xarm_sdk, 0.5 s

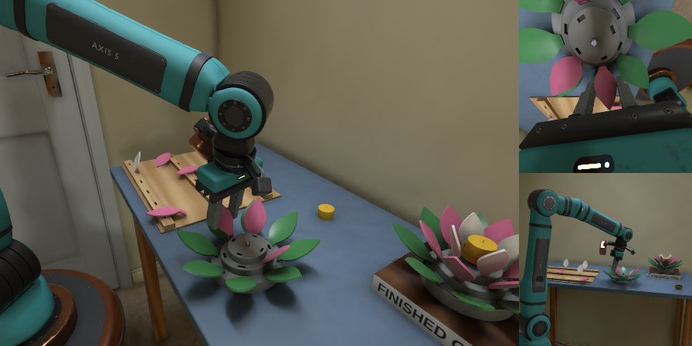R 455 -366 85, -4 23 -97, -98 -18 -1, 38. Camera 204 -792 406, 56 71 -42, 79 -61 2
arm.set_servo_cartesian([455.4, -365.6, 85.0, -179.7, 13.2, -79.5])
arm.set_gripper_position(292)

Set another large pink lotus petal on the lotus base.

arm.set_servo_cartesian([455.4, -367.6, 71.5, -179.6, 13.2, -79.5])
arm.set_gripper_position(275)
